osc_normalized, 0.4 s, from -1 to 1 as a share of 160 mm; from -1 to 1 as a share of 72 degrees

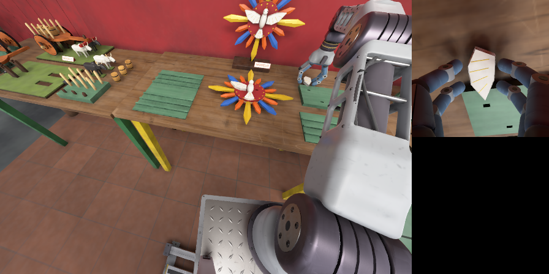R 1018 -274 866, -5 0 -100, -25 -97 1, 48, tips 19 -32 147, 18 32 146, -18 32 147, -18 -32 146. Base. Camera 306 197 1299, 56 6 -83, 10 -100 0

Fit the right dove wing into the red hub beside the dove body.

[0.000, 0.000, 0.000, 0.000, 0.000, 0.000, 0.67, 0.000, 0.068, -0.001, 0.000, -0.040, 0.006, 0.000, -0.042, -0.001, 0.000, 0.040, 0.006, 0.000, 0.000, 0.000]
